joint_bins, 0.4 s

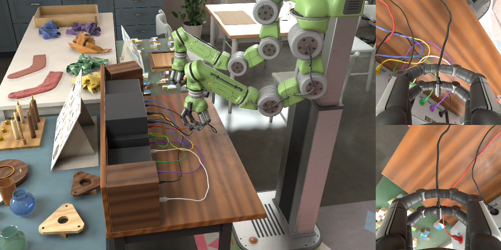R joints 26 -12 52 75 113 156 41, 434 -373 110, 0 0 -100, 70 72 0, 0, tips 19 -6 130, 18 4 129, -18 11 129, -18 -11 129. L joints -16 -18 64 71 106 163 77, 447 91 137, -1 1 -100, -69 72 1, 0, tips 18 8 130, 18 -6 130, -18 -11 129, -18 11 129. Torso joints 739. Base. Camera 735 1472 1022, -15 -84 -53, -98 18 1

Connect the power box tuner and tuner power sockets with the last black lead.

107 154 124 102 137 118 99 0 128 128 128 128 128 128 128 127 128 128 128 128 107 178 127 78 133 122 97 0 128 128 128 128 128 128 128 128 128 128 128 128 128 128 128 128
